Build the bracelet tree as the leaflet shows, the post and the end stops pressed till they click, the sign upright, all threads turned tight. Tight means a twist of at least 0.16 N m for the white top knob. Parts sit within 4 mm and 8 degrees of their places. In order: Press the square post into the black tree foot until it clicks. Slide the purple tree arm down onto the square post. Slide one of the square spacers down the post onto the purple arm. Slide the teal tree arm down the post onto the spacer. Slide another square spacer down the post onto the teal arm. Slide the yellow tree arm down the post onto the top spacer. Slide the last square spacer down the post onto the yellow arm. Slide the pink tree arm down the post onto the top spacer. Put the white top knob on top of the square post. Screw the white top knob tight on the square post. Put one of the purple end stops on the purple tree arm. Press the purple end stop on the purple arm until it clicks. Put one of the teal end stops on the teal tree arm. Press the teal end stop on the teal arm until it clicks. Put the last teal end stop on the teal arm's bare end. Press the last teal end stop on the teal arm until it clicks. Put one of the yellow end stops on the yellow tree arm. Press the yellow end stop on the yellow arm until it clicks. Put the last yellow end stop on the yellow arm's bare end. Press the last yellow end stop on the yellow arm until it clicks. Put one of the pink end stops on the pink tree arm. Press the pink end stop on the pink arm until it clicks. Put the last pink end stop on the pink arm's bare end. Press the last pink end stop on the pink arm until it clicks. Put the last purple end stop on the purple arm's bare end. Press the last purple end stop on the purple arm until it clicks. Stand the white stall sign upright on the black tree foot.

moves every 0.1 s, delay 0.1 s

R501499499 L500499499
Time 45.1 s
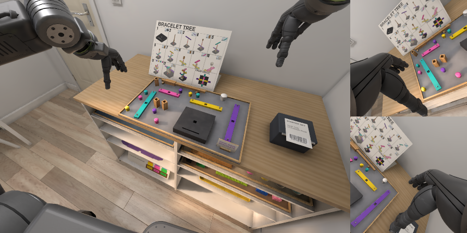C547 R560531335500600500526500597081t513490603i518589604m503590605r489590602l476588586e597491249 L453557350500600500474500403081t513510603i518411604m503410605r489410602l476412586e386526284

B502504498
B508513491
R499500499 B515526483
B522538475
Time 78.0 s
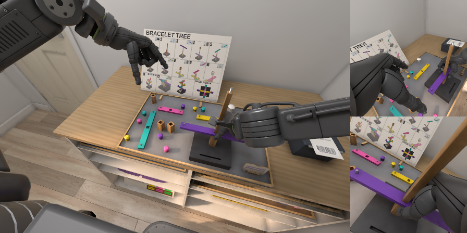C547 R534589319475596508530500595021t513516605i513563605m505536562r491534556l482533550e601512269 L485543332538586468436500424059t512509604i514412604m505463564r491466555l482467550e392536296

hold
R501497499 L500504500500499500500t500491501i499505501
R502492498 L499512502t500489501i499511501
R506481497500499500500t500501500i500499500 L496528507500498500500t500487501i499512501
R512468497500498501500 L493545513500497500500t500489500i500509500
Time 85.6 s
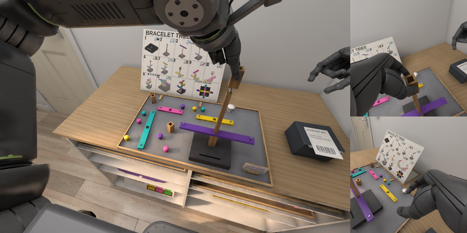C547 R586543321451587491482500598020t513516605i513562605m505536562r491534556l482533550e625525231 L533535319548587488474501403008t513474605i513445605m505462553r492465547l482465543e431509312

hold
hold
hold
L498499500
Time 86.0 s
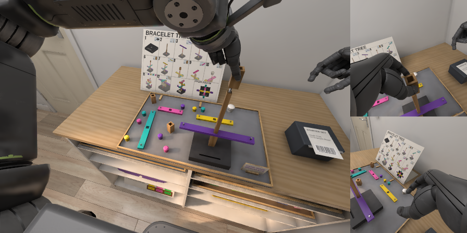C547 R586543321451587491482500598020t513516605i513562605m505536562r491534556l482533550e625525231 L533535319548587488474501403008t513474604i513445605m505462553r491464547l482465543e431509312

L497499500
hold
hold
hold
hold
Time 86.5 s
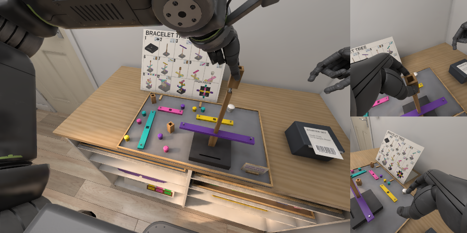C547 R586543321451587491482500598020t513516605i513562605m505536562r491534556l482533550e625525231 L533535319548587488474501403008t513474604i513445605m505462553r491464547l482465543e431509312

L498500499501499500500
L498501498501498500500e500495497
L498502498502497500500e500491495
L498503497503496500500e500489493
L498504498
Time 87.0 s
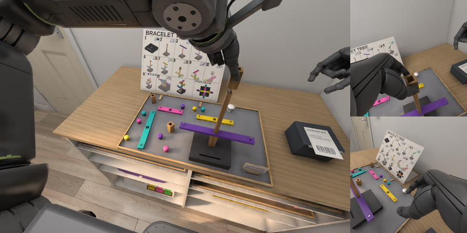C547 R586543321451587491482500598020t513516605i513562605m505536562r491534556l482533550e625525231 L533536319548587491477502403008t513474604i513445605m505462553r491464547l482465543e431507310

L498506498
L498506499
L498507499
L499506499
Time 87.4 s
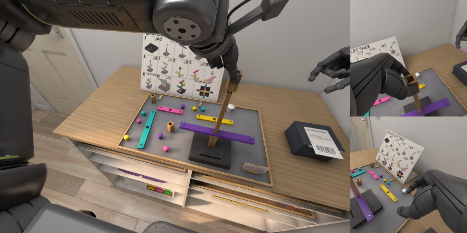C547 R586543321451587491482500598020t513516605i513562605m505536562r491534556l482533550e625525231 L532538319548587492478504402008t513474604i513445605m505462553r491464547l482465543e431506310

L499506499
L499506499
L498506499
L498505499
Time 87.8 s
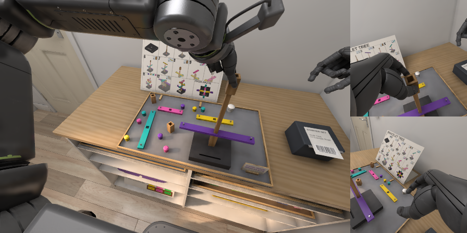C547 R586543321451587491482500598020t513516605i513562605m505536562r491534556l482533550e625525231 L532540319548587492478504402008t513474604i513445605m505462553r491464547l482465543e431507310

L499504499e500499500
L499503499
hold
hold
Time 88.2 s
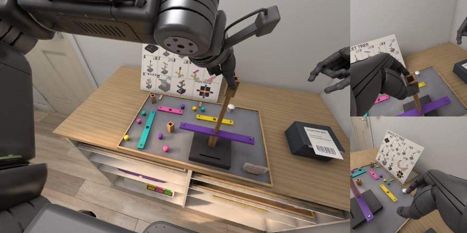C547 R586543321451587491482500598020t513516605i513562605m505536562r491534556l482533550e625525231 L532541319548587492478504402008t513474604i513445605m505462553r491464547l482465543e431507310

hold
L499506499500499499500
L499515499
L499530499
L499542500
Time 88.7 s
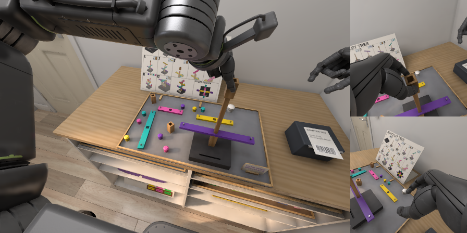C547 R586543321451587491482500598020t513516605i513562605m505536562r491534556l482533550e625525231 L532543319549587493479504402008t513474604i513445605m505462553r491464547l482465543e431508311

L498551500e504522513
L498555500e507524513
L499557499e507527514
L499556499e508529514
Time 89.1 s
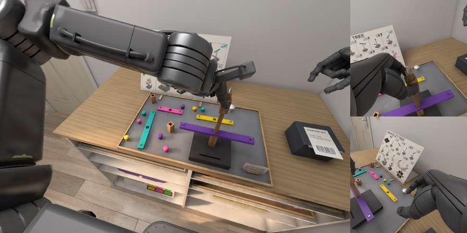C547 R586543321451587491482500598020t513516605i513562605m505536562r491534556l482533550e625525231 L532559319549587493479504402008t513474604i513445605m505462553r491464547l482465543e432514315

L499550499e507529513
L499542499e506525511
L499529499
L499517499t501491498i501509498
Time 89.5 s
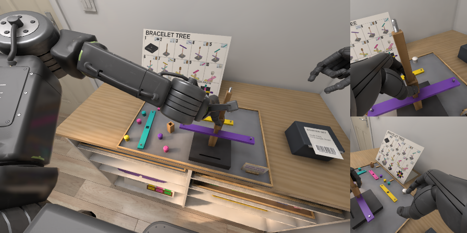C547 R586543321451587491482500598020t513516605i513562605m505536562r491534556l482533550e625525231 L533577319549587493479504402008t513474604i513445605m505462553r491464547l482465543e435525320

L499507499t500497499i500503499
Lt500501500i500499500
Lt500501500i500499500
Lt500502500i500498500
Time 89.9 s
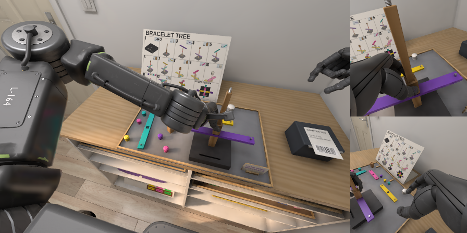C547 R586543321451587491482500598020t513516605i513562605m505536562r491534556l482533550e625525231 L533580319549587493479504402011t513476605i513443605m505462553r491464547l482465543e435526320

Lt500502500i500498500
Lt500506500i500495500m500500501r500501501l500500501
Lt500506500i500496500m500501505l501502502
Li500498500m500502506r500501505l500502504
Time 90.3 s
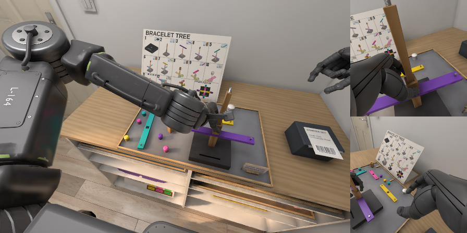C547 R586543321451587491482500598020t513516605i513562605m505536562r491534556l482533550e625525231 L533580319549587493479504402018t513481605i513439605m505463554r491465548l482466544e435526320

Lm500501506r500501504l500501503
Lm500500505
Lr500501503l501500501
Ll501500501
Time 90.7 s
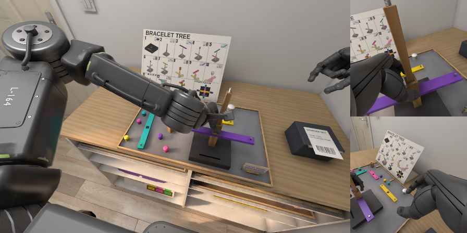C547 R586543321451587491482500598020t513516605i513562605m505536562r491534556l482533550e625525231 L533580319549587493479504402019t513483605i513438605m505464561r491466552l482467547e435526320

Lm500500501l500500501
Lr500500502l500500501
Ll500500501
Ll500500501
L497497499l500500501
L495493499499501500500l501500501
L490485501499503501500
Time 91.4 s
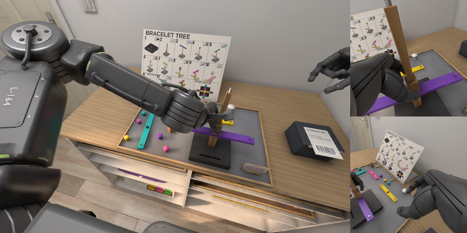C547 R586543321451587491482500598020t513516605i513562605m505536562r491534556l482533550e625525231 L532580319549587493479504402019t513483605i513438605m505464562r491467555l482467549e435526320

L483477505499506502500l501500501
L476478512500511505500l500500501
L471487520499517507500e460491483
L470499525498522509500
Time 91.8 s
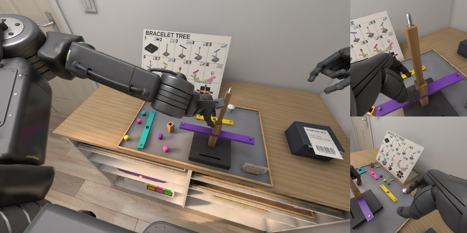C547 R586543321451587491482500598020t513516605i513562605m505536562r491534556l482533550e625525231 L526574322544589487469501405019t513483605i513438605m505464562r491467555l482467550e425522316

L472506526498525509500
L475510524498526508500
L476511521498527508500
L475512519498527507500
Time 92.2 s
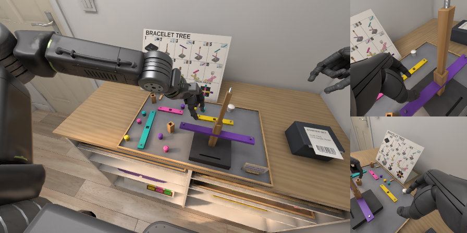C547 R586543321451587491482500598020t513516605i513562605m505536562r491534556l482533550e625525231 L518576329531592475446495416019t513483605i513438605m505464562r491467555l482467550e417523313

L473513516498528507500
L470514514498529506500
L466515511498531505500
L461516508498533502500
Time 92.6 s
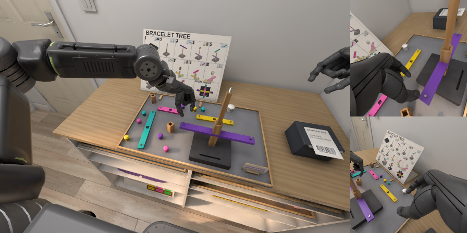C547 R586543321451587491482500598020t513516605i513562605m505536562r491534556l482533550e625525231 L508580335514593465423488437019t513483605i513438605m505464562r491467555l482467550e413529312

L455518505499535499500
L450521505501535496500e481527492
L444525507504535492500e478527488
L442529510506533490500e479526487
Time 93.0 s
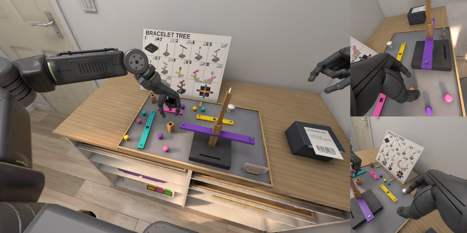C547 R586543321451587491482500598020t513516605i513562605m505536562r491534556l482533550e625525231 L493587337501593462405489471019t513483605i513438605m505464562r491467555l482467550e407538311

L443533514507532490500e485526491
L451531515506528493500e494519496
L463525513505523497500
L477516508503516499500
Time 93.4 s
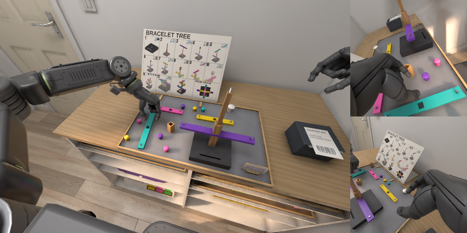C547 R586543321451587491482500598020t513516605i513562605m505536562r491534556l482533550e625525231 L474598342499595469400501508019t513483605i513438605m505464562r491467555l482467550e401547307

L488508503
hold
hold
hold
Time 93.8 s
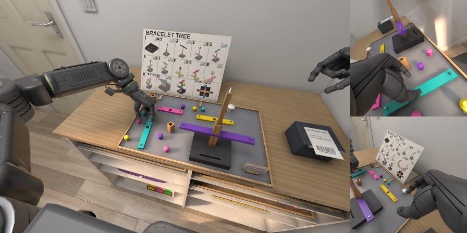C547 R586543321451587491482500598020t513516605i513562605m505536562r491534556l482533550e625525231 L471600343496595470401501515019t513483605i513438605m505464562r491467555l482467550e402548307

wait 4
L501500499
hold
hold
hold
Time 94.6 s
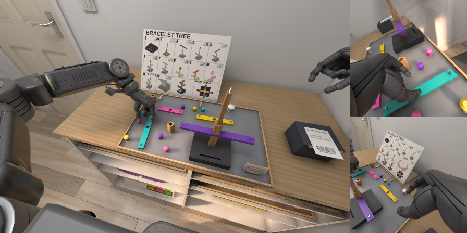C547 R586543321451587491482500598020t513516605i513562605m505536562r491534556l482533550e625525231 L471600343496595471401501515019t513483605i513438605m505464562r491467555l482467550e402548307

L499503499
L499507499500500501500
L499516499
L499522499501500501500
L499526499
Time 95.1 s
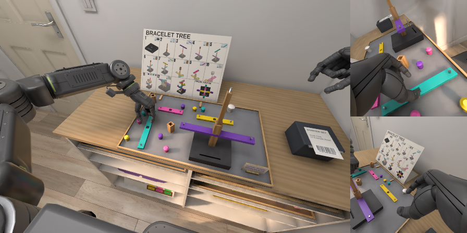C547 R586543321451587491482500598020t513516605i513562605m505536562r491534556l482533550e625525231 L471603343495595470401500515019t513483605i513438605m505464562r491467555l482467550e402549308

L499524500
L499519499
L500512499
L500506499
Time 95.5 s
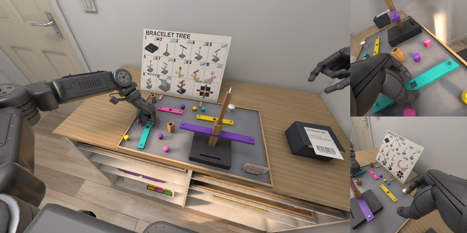C547 R586543321451587491482500598020t513516605i513562605m505536562r491534556l482533550e625525231 L471611343495596471401500515019t513483605i513438605m505464562r491467555l482467550e403552308

L500502499
hold
Lt500497500i500503500
Lt500495500i500505500
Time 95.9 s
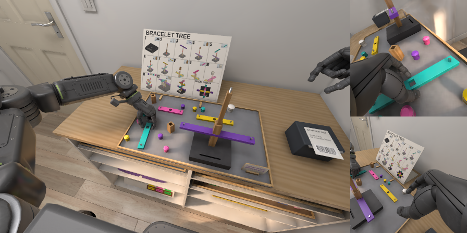C547 R586543321451587491482500598020t513516605i513562605m505536562r491534556l482533550e625525231 L471612343495596471401499515019t513483605i513438605m505464562r491467555l482467550e403553308

Lt500495500i500505500
Lt500495500i500505500
Lt500496500i500505500
Lt500499500i500502500
Lt500495498i501506498m500500499l500500499
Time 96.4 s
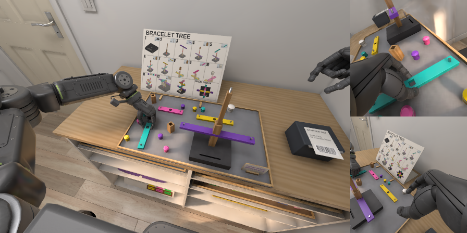C547 R586543321451587491482500598020t513516605i513562605m505536562r491534556l482533550e625525231 L471612343495596471401499515011t513478605i513444606m505464562r491467555l482467550e403553308

Lt500490497i501510497m500500497r500500498l500500498
Lt501488496i502511496l501500498
Lm500500497r500500497l501500498
Lt501488497i501511497m500500497l501499498
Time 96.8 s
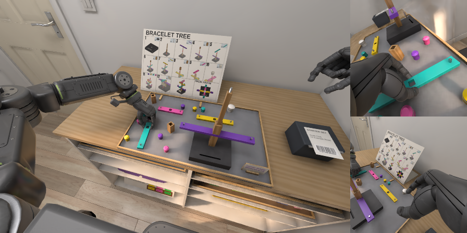C547 R586543321451587491482500598020t513516605i513562605m505536562r491534556l482533550e625525231 L471612343495596471401499515010t513477604i513445605m505464559r491467554l482467548e403553308

Lr500500498
Lm500500497r500500498l500500498
hold
Lt501489497m500500497r500500498l500500498
L499497499
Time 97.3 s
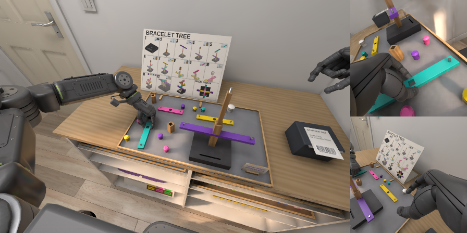C547 R586543321451587491482500598020t513516605i513562605m505536562r491534556l482533550e625525231 L471612343495596471401499515010t513476604i512445605m506463555r492467551l482467545e403553308

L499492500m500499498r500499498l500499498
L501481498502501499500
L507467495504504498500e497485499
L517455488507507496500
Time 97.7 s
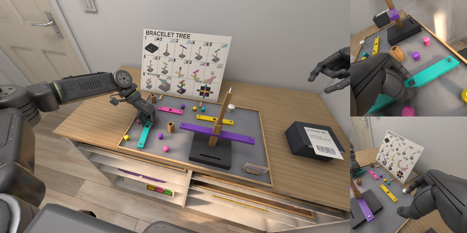C547 R586543321451587491482500598020t513516605i513562605m505536562r491534556l482533550e625525231 L471609343495596472401500516010t513476604i512445605m506463553r492466548l482466543e402551307

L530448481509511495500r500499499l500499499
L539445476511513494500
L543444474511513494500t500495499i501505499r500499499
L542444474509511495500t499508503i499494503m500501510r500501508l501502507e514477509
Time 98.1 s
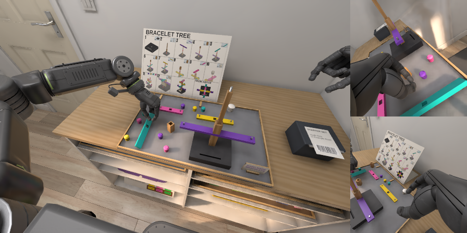C547 R586542321451587491482500598020t513516605i513562605m505536562r491534556l482533550e625525231 L479594339497598482403502526000t514467601i514455603m506463553r492465548l482465543e403545308

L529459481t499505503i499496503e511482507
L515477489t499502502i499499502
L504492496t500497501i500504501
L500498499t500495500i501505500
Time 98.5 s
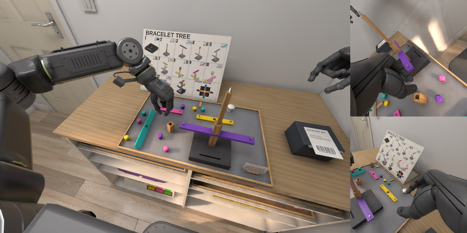C547 R586543321451587491482500598020t513516605i513562605m505536562r491534556l482533550e625525231 L490580333500599490406503535001t513471604i513451606m506464562r492466555l482467549e406540310

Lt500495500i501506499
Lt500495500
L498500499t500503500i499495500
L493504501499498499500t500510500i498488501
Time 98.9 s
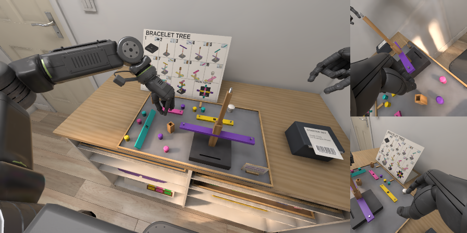C547 R586543321451587491482500598020t513516605i513562605m505536562r491534556l482533550e625525231 L490580333500599489406504535000t513466605i514456606m506464563r492466556l482467550e406540310

L484510504497497497500t500515500i499483500
L471519509494494494500t500514500
L460526514492492491500i500492499
L453531517490489489500
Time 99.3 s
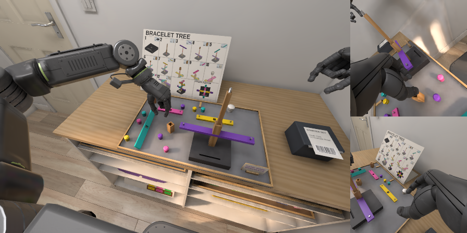C547 R586543321451587491482500598020t513516605i513562605m505536562r491534556l482533550e625525231 L485584334505599485405509531017t513481605i513440606m506464563r492466556l482467550e400544306

L452533516490489489500
L458532514492491492500
L468529510494494494500e490510489
L483523505
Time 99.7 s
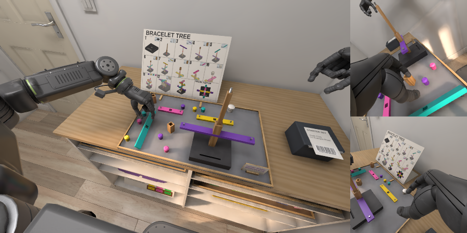C547 R586543321451587491482500598020t513516605i513562605m505536562r491534556l482533550e625525231 L472593339518596477404522519020t513483605i513438605m506464563r492466556l482467550e395550301

L495517501
L500509499500499500500
L501504498
hold
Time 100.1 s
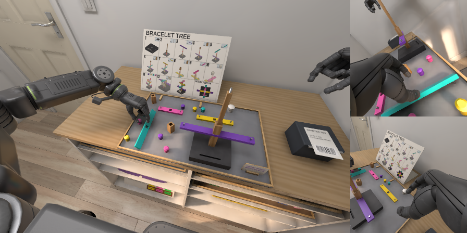C547 R586543321451587491482500598020t513516605i513562605m505536562r491534556l482533550e625525231 L468600340521594475405526516020t513483605i513438605m506464563r492466556l482467550e394552300

hold
hold
L500505500
L501512500
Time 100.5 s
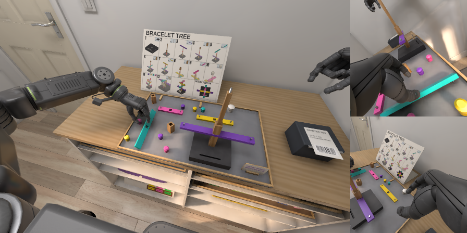C547 R586543321451587491482500598020t513516605i513562605m505536562r491534556l482533550e625525231 L468600340521594475404525515020t513483605i513438605m506464563r492466556l482467550e394552299

L501519500
L502522499
L502521499
L502516498
